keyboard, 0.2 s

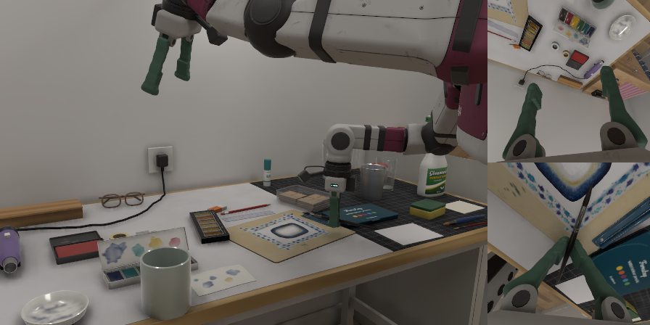R 235 379 1038, 0 100 0, 33 0 94, 0. L -136 28 796, -27 92 29, -35 18 -92, 100. Camera 1169, 0 22 98, 100 -2 0

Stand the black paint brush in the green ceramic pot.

R> a1 r6
